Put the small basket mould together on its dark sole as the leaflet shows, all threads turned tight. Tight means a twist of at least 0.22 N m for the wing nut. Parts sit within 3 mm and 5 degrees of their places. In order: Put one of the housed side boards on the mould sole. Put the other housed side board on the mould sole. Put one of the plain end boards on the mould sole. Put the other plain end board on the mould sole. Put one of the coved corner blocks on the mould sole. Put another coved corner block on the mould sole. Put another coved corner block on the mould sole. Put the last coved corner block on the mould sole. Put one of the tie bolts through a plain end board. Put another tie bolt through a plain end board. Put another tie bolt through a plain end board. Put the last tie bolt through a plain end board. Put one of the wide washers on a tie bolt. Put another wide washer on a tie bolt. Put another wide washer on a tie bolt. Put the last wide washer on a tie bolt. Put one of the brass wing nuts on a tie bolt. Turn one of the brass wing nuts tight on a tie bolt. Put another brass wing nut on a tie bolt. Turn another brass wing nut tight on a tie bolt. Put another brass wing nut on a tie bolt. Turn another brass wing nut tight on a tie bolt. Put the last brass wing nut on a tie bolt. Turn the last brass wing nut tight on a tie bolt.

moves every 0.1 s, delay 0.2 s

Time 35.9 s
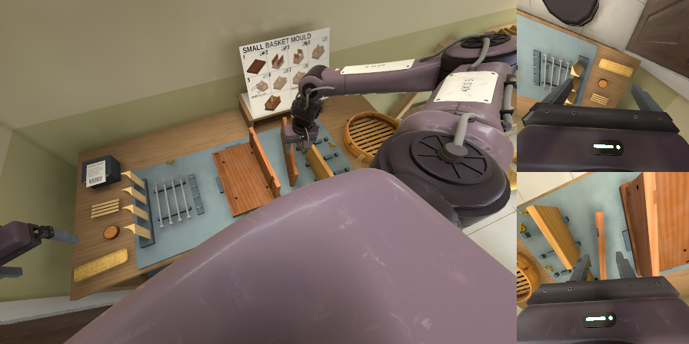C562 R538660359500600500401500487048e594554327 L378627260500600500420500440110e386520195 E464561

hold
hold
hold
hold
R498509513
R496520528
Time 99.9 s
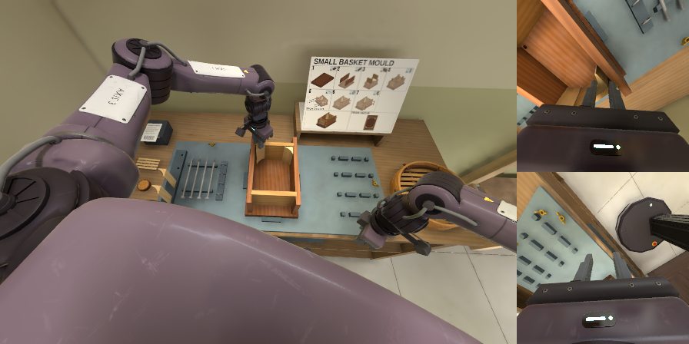C561 R581659282501600499437500422038e627560234 L500664373500600501432500573021e447559334 E525560

hold
hold
hold
hold
hold
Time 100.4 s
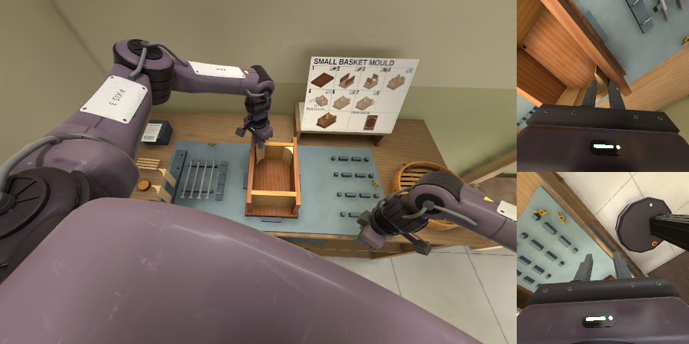C561 R581659282501600499437500422038e627560234 L500664373500600501432500573021e447559334 E525560

L498499500
hold
hold
L497502500
L495505501
L496507501
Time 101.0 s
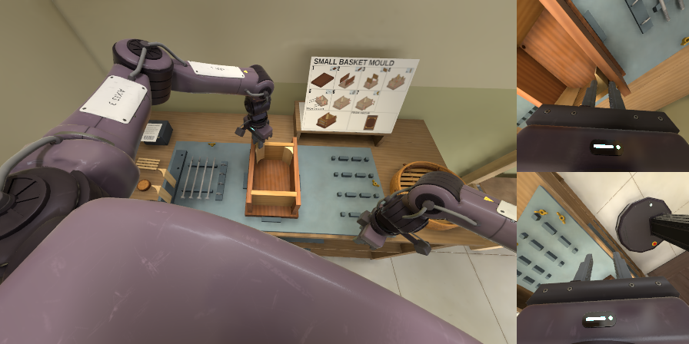C561 R581659282501600499437500422038e627560234 L500664373500600501432500573021e447559334 E525560

L498508500501500501500
hold
L499501498500500500500
hold
hold
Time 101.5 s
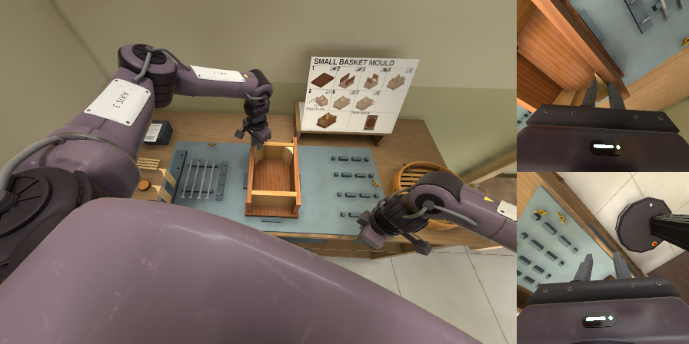C561 R581659282501600499437500422038e626560234 L499667374499600502432498573021e447560333 E525560

hold
L499499498500500500510
L499499498500500500507
hold
hold
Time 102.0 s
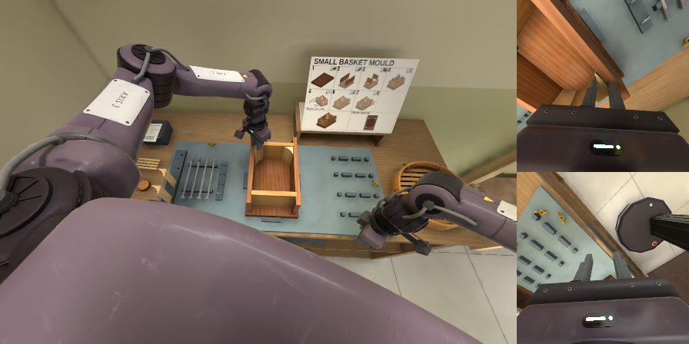C561 R581659282501600499437500422038e627560234 L499667374500600502432498573021e447560333 E525560

hold
hold
hold
hold
hold
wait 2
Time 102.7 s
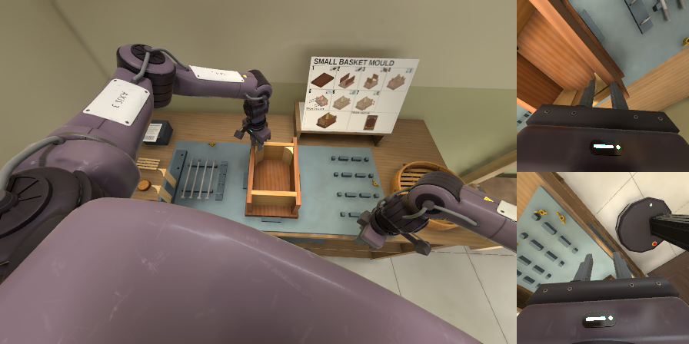C561 R581659282501600499437500422038e627560234 L499667374500600502432499573028e447560334 E525560

hold
L499495499e506496502
L497488498500499500500
L489474496500493500500
L477465492500486500500
L462474487500480499500
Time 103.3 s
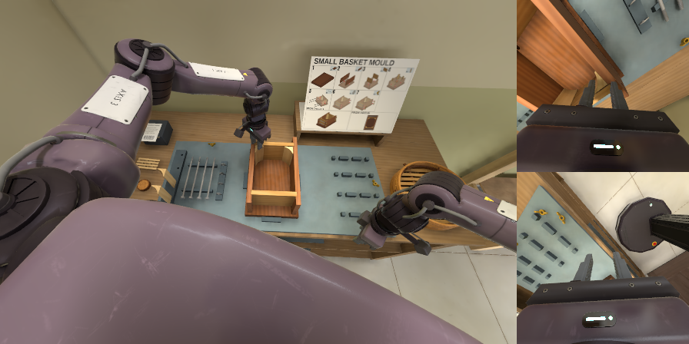C561 R581659282501600499437500422038e626560234 L498664373500600501430499572028e443556334 E525560

L449490483499476499503
L444498482499474500500
L445500483499474500505e456498481
L446500483500474500500e459497479
L447499482500474500506
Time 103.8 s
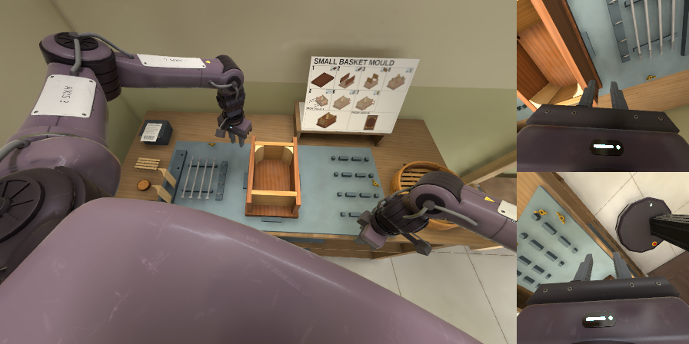C561 R581659282501600499437500422038e627560234 L475655366500600501407499537028e417553326 E525560

L447499481499475500500
L446499482499475500500
L446500482500474500500
L446500482500474500500
L447501482500474500500
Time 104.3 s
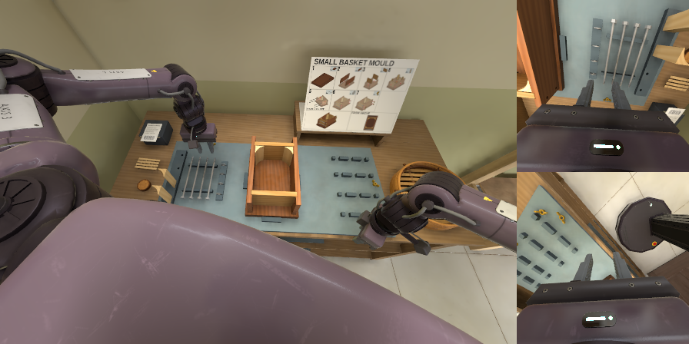C561 R581659283501600499437500422038e627560234 L445655357500600500401500489034e395553308 E525560

L448504482500475500500
L451508483499476500500
L457510485499478500500
L468509489500484500500
L479505493500490500500
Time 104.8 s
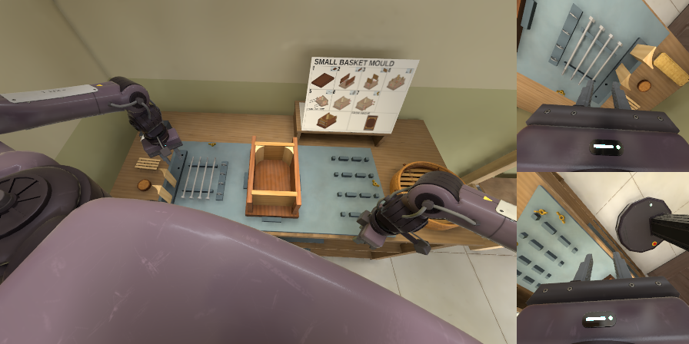C561 R581659283501600499437500422038e627560235 L417658348500600500417500444034e385552291 E525560

L488503495500494501500
L494501496500496501500
L498500497
L499499498
hold
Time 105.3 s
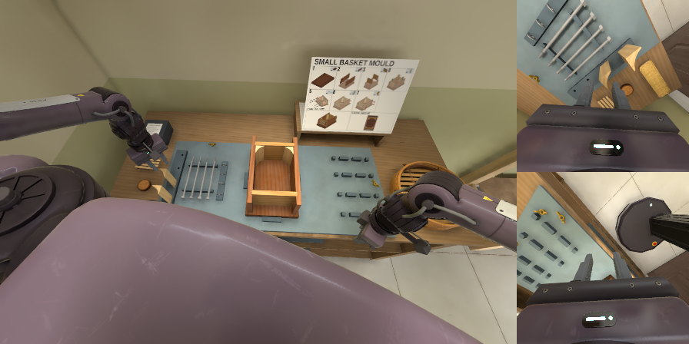C561 R581659283501600499437500422038e627560234 L408661345500600499427499432034e383551288 E525560

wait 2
L501499499
hold
L502499499
hold
L502499498
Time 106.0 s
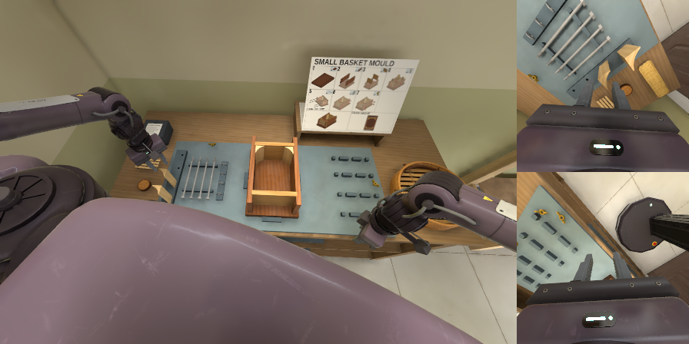C561 R581659283501600499437500422038e627560234 L408661345500600499427499432034e383551288 E525560

hold
hold
L498511501501500500500
L496522503
L496522503
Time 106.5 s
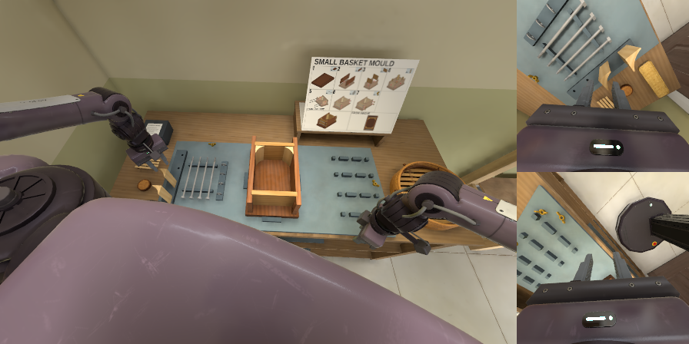C561 R581659283501600499437500422038e627560235 L408663345500600500427500432034e384551289 E525560

L498516501
L500512499501500499500
L500509498
L500504498
hold
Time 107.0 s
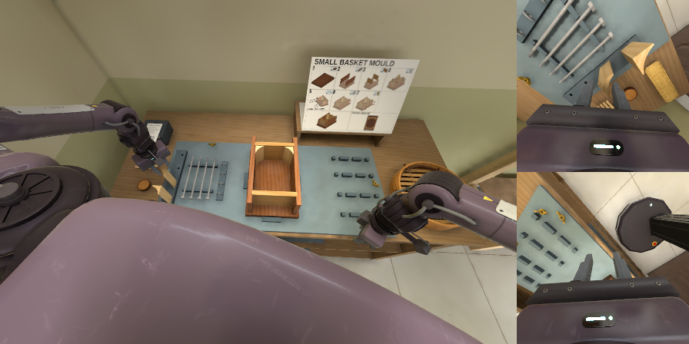C561 R581659283501600499437500422038e627560234 L407672346501600500427501432034e386553293 E525560

hold
L500499500500500500466
hold
hold
hold
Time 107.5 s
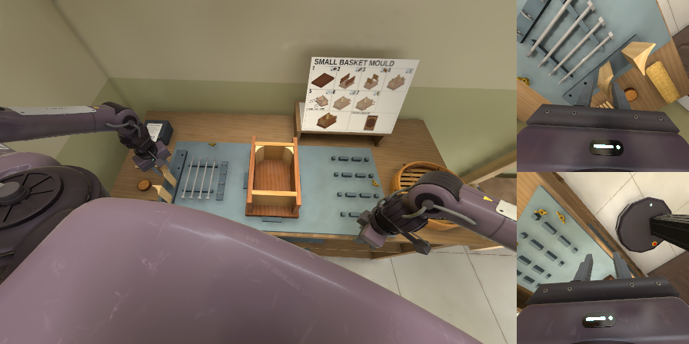C561 R581659283501600499437500422038e627560234 L407673346501600500427501432034e386553294 E525560

L501498498
hold
hold
hold
L500495499
L501487499500501500500
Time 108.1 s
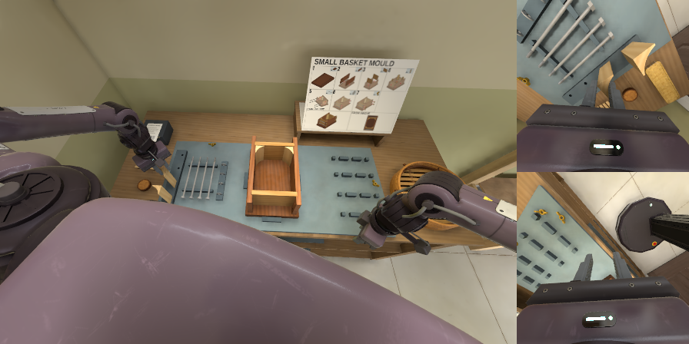C561 R581659283501600499437500422038e627560234 L407673346501600500427501432021e386553294 E525560

L502471498500504500500
L503455497501508500500e491496477
L510448495505514497500e488498466
L519448492508518495500e488499461
L533456491509519495500e493502471
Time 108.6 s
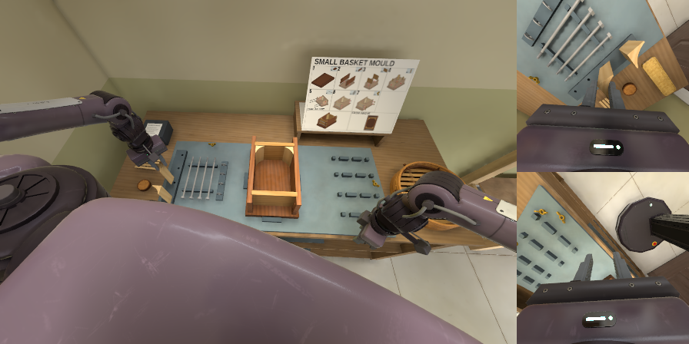C561 R581659283501600499437500422038e627560234 L408657346502600502421503439021e381551282 E525560

L545467492508520496500
L554479493505520499500
L558487493503520501500
L559489493503519502500
L559489493502519502500
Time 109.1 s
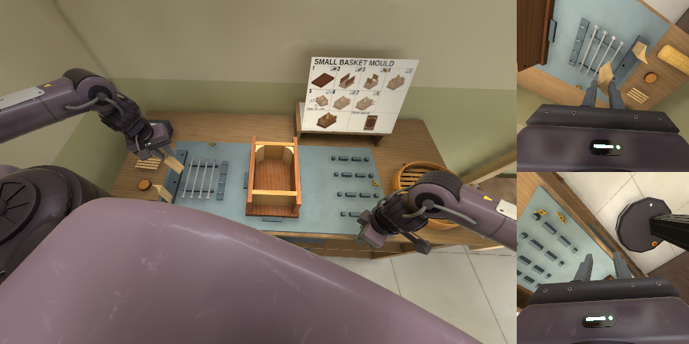C561 R581659283501600499437500422038e627560235 L430639343510599514405514473021e380551279 E525560

L559490492502519502500
L559491492502520502500
L559493492502520502500
L559494493502519502500e539497552
L559496493502519503500e546496551
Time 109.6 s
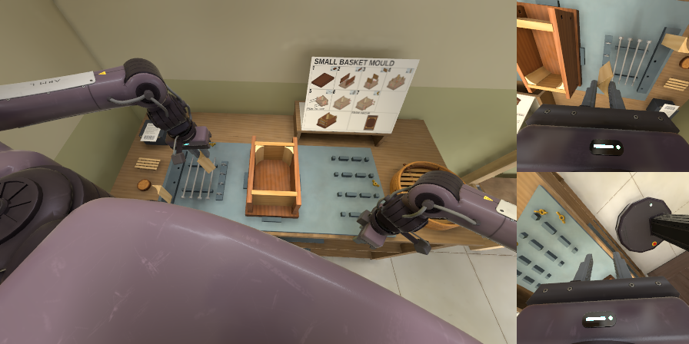C561 R581659283501600499437500422038e627560234 L462635340511598514401510510021e391551303 E525560

L559497494503519503500e552496547
L559499492502519502500e556497542
L559500492502520502500
L559500492502520502500
L558502492502519502500e563494522
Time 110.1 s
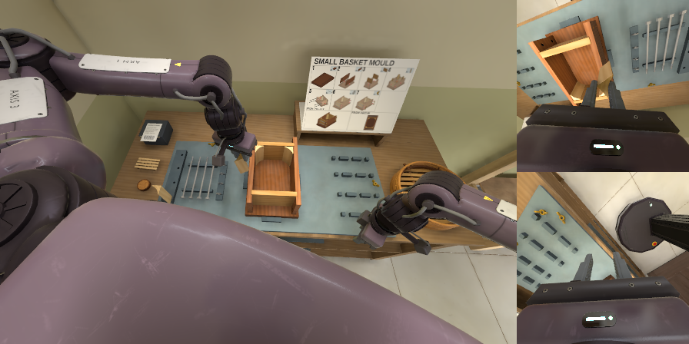C561 R581659283501600499437500422038e627560234 L494634337510599513411503545021e419549327 E525560

L555509490503519502500e564492516
L549518487502517502500e560501510
L538533484496511504500e555513505
L526544483492504507500
L518544485492500507500
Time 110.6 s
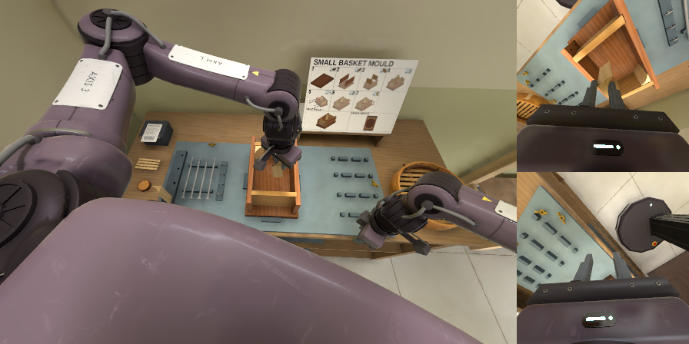C561 R581660283501600499437500422038e626561234 L524641332509599512431498572021e451550335 E525560

L513539488493499505500
L507530491496500502500
L503520494
L500511497
L499506498
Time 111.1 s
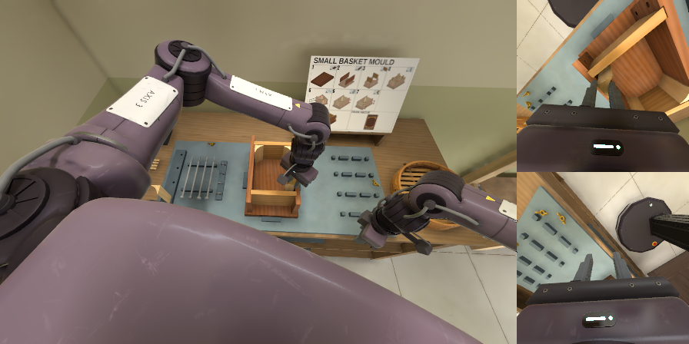C561 R580659282501600499437500422038e626560234 L532661326500600500432500574021e466560332 E525560

L499502499
hold
L499500500
hold
L498499499
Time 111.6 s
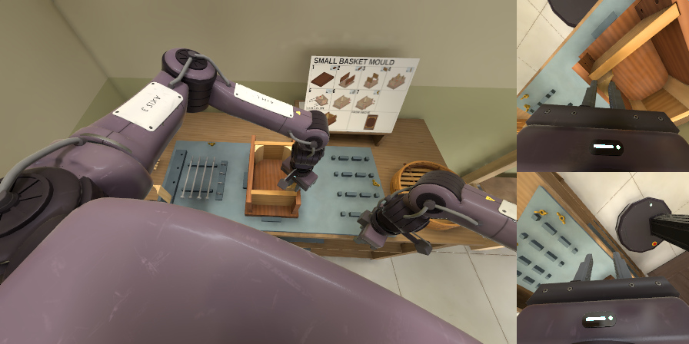C561 R581658283501600499437500422038e626560234 L533663326500600500432500573021e467562332 E525560

hold
hold
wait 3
L497500500
L496500500
hold
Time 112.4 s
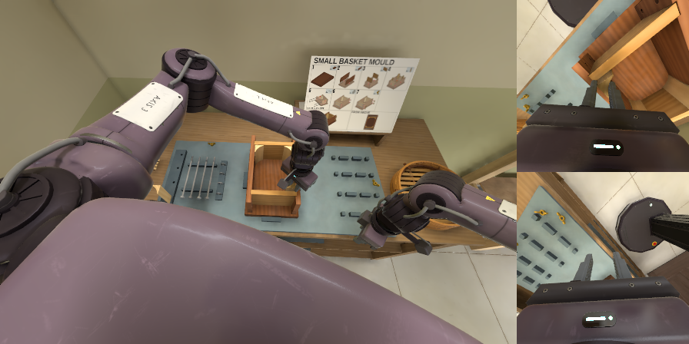C561 R581658283501600499437500422038e626560234 L533663326500600500432500573021e466562332 E525560

hold
L499499499
hold
L499501498
L500504497499500500500
L500506497
L499506498
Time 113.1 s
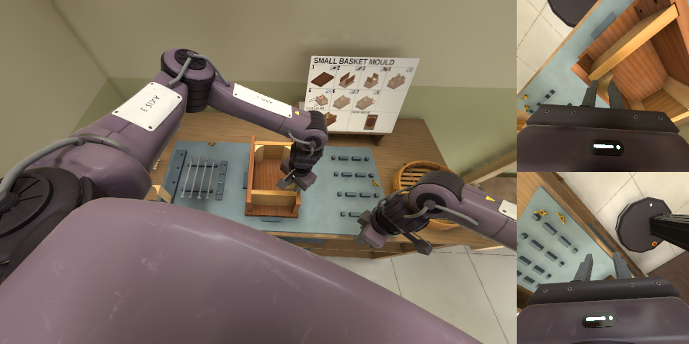C561 R581658283501600499437500422038e626560234 L532664325500600500432500573021e466562332 E525560

L498504499
L499502499
hold
hold
hold
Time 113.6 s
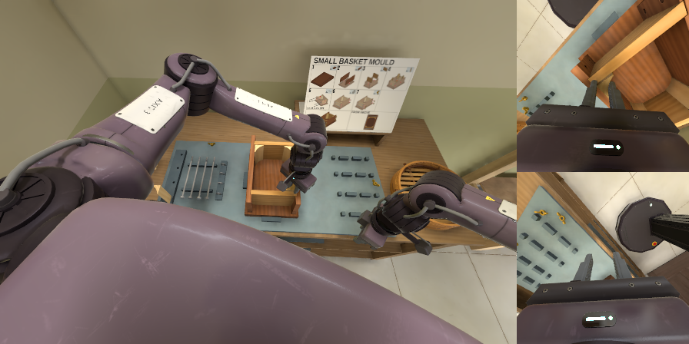C561 R581658283501600499437500422038e626560234 L533667325500600499432501573021e467564332 E525560

L498499499500500500510
L498499499500500500507
hold
hold
hold
hold
